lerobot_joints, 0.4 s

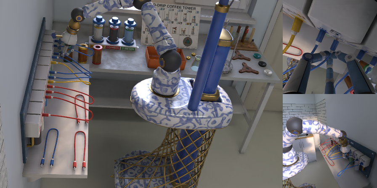R joints 63 49 59 91 -48 49 102, 589 -223 180, 29 -1 -96, -7 -100 -2, 0, tips 0 -9 144, 5 5 142, -6 3 143. Torso joints 563. Base. Camera 508 1519 1253, -17 -79 -59, -98 11 14
{"j1.pos": 63.3, "j2.pos": 49.3, "j3.pos": 58.5, "j4.pos": 90.9, "j5.pos": -47.8, "j6.pos": 49.1, "j7.pos": 101.5, "grip.pos": 0, "thumb_x.pos": 0.0, "thumb_y.pos": -9.0, "thumb_z.pos": 143.9, "index_x.pos": 4.5, "index_y.pos": 4.7, "index_z.pos": 142.1, "middle_x.pos": -6.4, "middle_y.pos": 2.9, "middle_z.pos": 142.7, "t1.pos": 562.7, "forward.pos": 0.0, "left.pos": 0.0, "turn_left.pos": 0.0}

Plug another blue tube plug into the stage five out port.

{"j1.pos": 63.2, "j2.pos": 49.3, "j3.pos": 58.4, "j4.pos": 90.9, "j5.pos": -47.8, "j6.pos": 48.8, "j7.pos": 101.6, "grip.pos": 3, "thumb_x.pos": 0.0, "thumb_y.pos": -15.5, "thumb_z.pos": 145.0, "index_x.pos": 12.0, "index_y.pos": 6.8, "index_z.pos": 143.9, "middle_x.pos": -11.5, "middle_y.pos": 6.9, "middle_z.pos": 143.7, "t1.pos": 562.7, "forward.pos": 0.0, "left.pos": 0.0, "turn_left.pos": 0.0}
